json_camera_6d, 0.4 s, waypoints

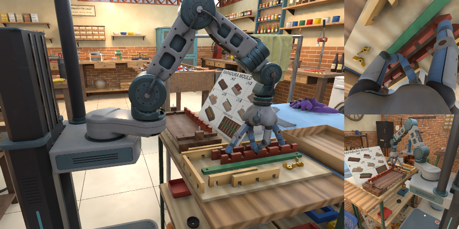R 298 116 750, 0 95 31, -28 -30 91, 0, tips 0 -7 156, 110 0 149, 0 7 157, -110 0 149. Base. Camera 1187, -1 -95 -31
{"arm": {"position": [0.298, 0.116, 0.750], "rotation": [-0.961, 0.089, -0.261, -0.276, -0.302, 0.913], "gripper": 0.000, "thumb": [0.000, -0.007, 0.156], "index": [0.110, 0.000, 0.149], "middle": [0.000, 0.007, 0.157], "ring": [-0.110, 0.000, 0.149]}, "base": [0.000, 0.000, 0.000]}

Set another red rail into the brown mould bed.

{"arm": {"position": [0.314, 0.116, 0.748], "rotation": [-0.961, 0.090, -0.261, -0.276, -0.301, 0.913], "gripper": 0.000, "thumb": [0.000, 0.001, 0.153], "index": [0.098, 0.000, 0.155], "middle": [0.000, -0.006, 0.150], "ring": [-0.098, 0.000, 0.155]}, "base": [0.000, 0.000, -0.001]}
